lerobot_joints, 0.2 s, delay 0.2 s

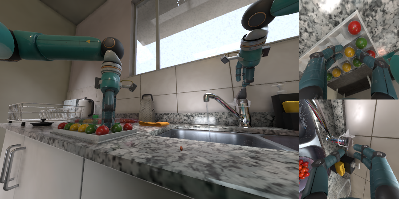R joints 137 59 -81 90 62 -73 67, 717 -111 372, 82 0 -57, 57 -1 82, 21, tips 0 -20 145, 12 19 147, -12 19 147. L joints 141 104 -94 134 -67 90 -71, 366 291 203, 0 0 -100, -63 -78 0, 30, tips 0 24 146, 12 -23 146, -12 -24 147. Torso joints 349. Base. Head 29 -9. Camera 165 41 227, 86 48 15, 49 -87 0
{"right_j1.pos": 137.2, "right_j2.pos": 58.6, "right_j3.pos": -80.6, "right_j4.pos": 89.6, "right_j5.pos": 62.2, "right_j6.pos": -72.8, "right_j7.pos": 67.4, "right_grip.pos": 17, "right_thumb_x.pos": 0.0, "right_thumb_y.pos": -19.9, "right_thumb_z.pos": 145.2, "right_index_x.pos": 11.5, "right_index_y.pos": 18.6, "right_index_z.pos": 146.7, "right_middle_x.pos": -11.5, "right_middle_y.pos": 18.6, "right_middle_z.pos": 146.7, "left_j1.pos": 141.3, "left_j2.pos": 103.9, "left_j3.pos": -93.5, "left_j4.pos": 133.6, "left_j5.pos": -67.3, "left_j6.pos": 90.4, "left_j7.pos": -71.3, "left_grip.pos": 24, "left_thumb_x.pos": 0.0, "left_thumb_y.pos": 24.3, "left_thumb_z.pos": 145.6, "left_index_x.pos": 11.5, "left_index_y.pos": -22.6, "left_index_z.pos": 146.3, "left_middle_x.pos": -11.5, "left_middle_y.pos": -23.8, "left_middle_z.pos": 146.9, "t1.pos": 349.2, "forward.pos": 0.0, "left.pos": 0.0, "turn_left.pos": 0.0, "pan.pos": 29.1, "tilt.pos": -8.9}

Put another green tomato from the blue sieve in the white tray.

{"right_j1.pos": 137.1, "right_j2.pos": 58.6, "right_j3.pos": -80.6, "right_j4.pos": 89.6, "right_j5.pos": 62.3, "right_j6.pos": -72.8, "right_j7.pos": 67.4, "right_grip.pos": 17, "right_thumb_x.pos": 0.0, "right_thumb_y.pos": -19.6, "right_thumb_z.pos": 145.2, "right_index_x.pos": 11.5, "right_index_y.pos": 18.3, "right_index_z.pos": 146.3, "right_middle_x.pos": -11.5, "right_middle_y.pos": 18.3, "right_middle_z.pos": 146.3, "left_j1.pos": 143.1, "left_j2.pos": 102.1, "left_j3.pos": -91.0, "left_j4.pos": 130.8, "left_j5.pos": -64.4, "left_j6.pos": 93.4, "left_j7.pos": -69.5, "left_grip.pos": 24, "left_thumb_x.pos": 0.0, "left_thumb_y.pos": 23.9, "left_thumb_z.pos": 145.6, "left_index_x.pos": 11.5, "left_index_y.pos": -23.1, "left_index_z.pos": 146.3, "left_middle_x.pos": -11.5, "left_middle_y.pos": -23.5, "left_middle_z.pos": 146.3, "t1.pos": 349.2, "forward.pos": 0.0, "left.pos": 0.0, "turn_left.pos": 0.0, "pan.pos": 29.1, "tilt.pos": -8.9}
